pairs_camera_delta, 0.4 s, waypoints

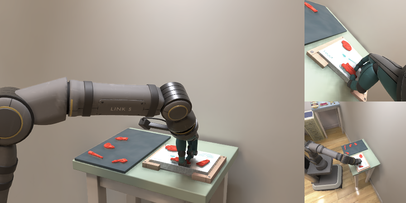R 87 156 788, 1 97 26, 50 -23 83, 7, tips 14 25 90, 15 50 92, 6 38 53. Base. Camera 378, -1 -97 -26

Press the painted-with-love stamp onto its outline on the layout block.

position x=+0 y=+2 z=+1 rotation rx=+0.0 ry=+0.2 rz=+0.1 grip=-7 thumb thumb_x=+1 thumb_y=+4 thumb_z=-2 index index_x=+1 index_y=-6 index_z=-2 middle middle_x=+0 middle_y=+0 middle_z=+0 | base forward=+0 left=+0 turn_left=+0.0
